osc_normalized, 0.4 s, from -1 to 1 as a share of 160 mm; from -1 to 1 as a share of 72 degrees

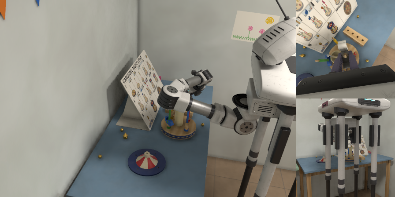R 526 -368 1046, 40 -41 -82, -71 -70 1, 19. Base. Camera 435 1162 1912, 19 -84 -51, -97 -23 3

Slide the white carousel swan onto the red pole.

[-0.077, -0.123, -0.028, 0.006, -0.003, 0.007, 0.98, 0.000, 0.000, 0.000]
